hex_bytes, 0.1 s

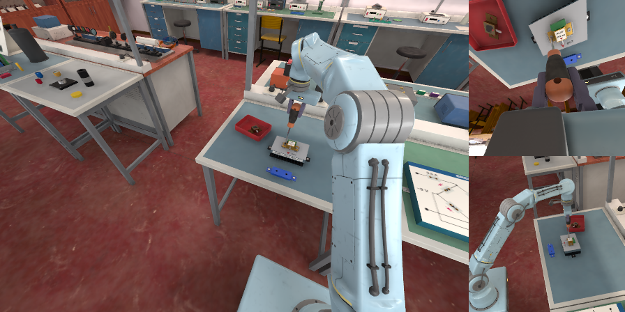R 208 381 565, -1 100 -1, 83 1 -56, 30. Camera 599, 0 75 67, 100 0 0

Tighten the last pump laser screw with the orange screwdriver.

8007FF800800800800B1F
